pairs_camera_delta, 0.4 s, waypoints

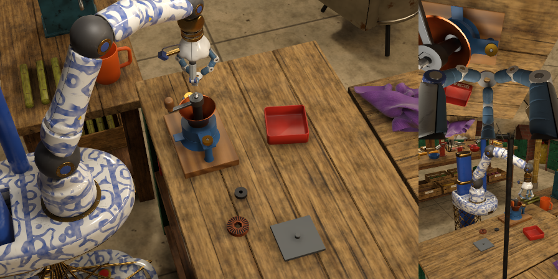R -35 -178 1942, 7 66 75, 11 -75 65, 25, tips 0 -22 132, 17 10 132, -18 10 132. Base. Camera 2295, -5 -67 -74

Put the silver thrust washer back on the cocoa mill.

position x=-4 y=+22 z=-84 rotation rx=-0.4 ry=-0.2 rz=+0.2 grip=-15 thumb thumb_x=+0 thumb_y=+2 thumb_z=-2 index index_x=-4 index_y=-3 index_z=-2 middle middle_x=+4 middle_y=-2 middle_z=-2 | base forward=+0 left=+0 turn_left=+0.0
